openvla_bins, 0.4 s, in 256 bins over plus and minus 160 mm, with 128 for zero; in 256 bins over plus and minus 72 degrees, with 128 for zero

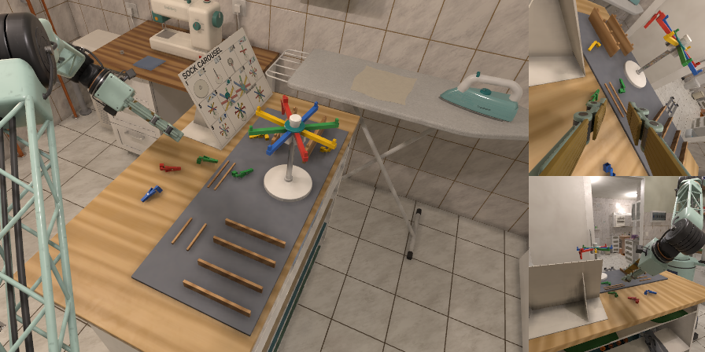R -286 -136 1146, 76 55 35, 30 18 -94, 43. Base. Camera 1726, 3 -70 -72

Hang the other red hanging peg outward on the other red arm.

56 173 157 163 140 117 62 128 128 128
